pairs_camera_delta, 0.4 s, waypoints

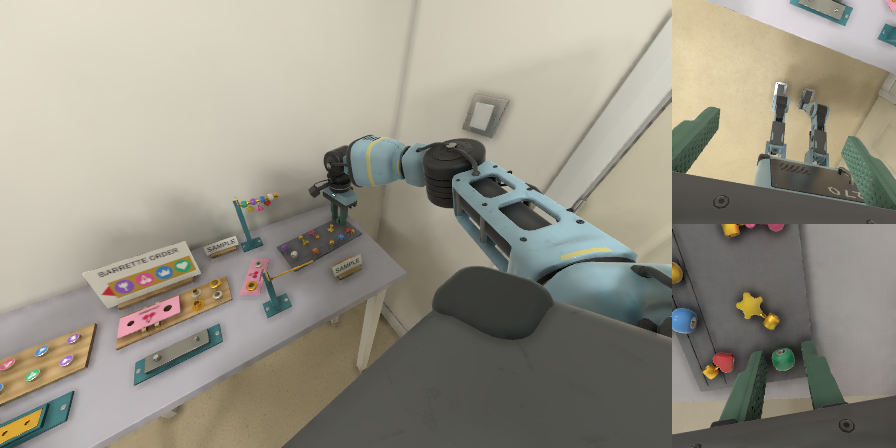R 10 -17 756, -1 76 64, -66 -49 57, 32. L -262 78 77, 0 76 65, 80 -39 45, 110. Base. Head -37 40. Camera 1350, 0 -76 -65

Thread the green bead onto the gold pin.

R: position x=+0 y=-1 z=-1 rotation rx=+0.0 ry=-0.1 rz=+0.0 grip=-18 | L: position x=+0 y=+0 z=+0 | base forward=+0 left=+0 turn_left=+0.0 | head pan=+0.1 tilt=-0.1
